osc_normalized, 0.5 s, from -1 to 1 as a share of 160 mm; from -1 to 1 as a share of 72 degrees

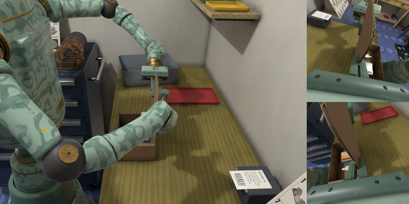R 489 -63 965, 3 76 -65, 100 -5 -2, 7. L 500 89 996, -7 -79 -61, -100 6 3, 2. Base. Camera 391 -804 1507, 10 85 -52, 99 -10 3

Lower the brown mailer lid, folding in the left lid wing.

[0.000, 0.000, 0.000, 0.000, 0.000, 0.000, 1.00, 0.022, 0.001, 0.000, -0.001, -0.009, 0.010, 1.00, 0.000, 0.000, 0.000]
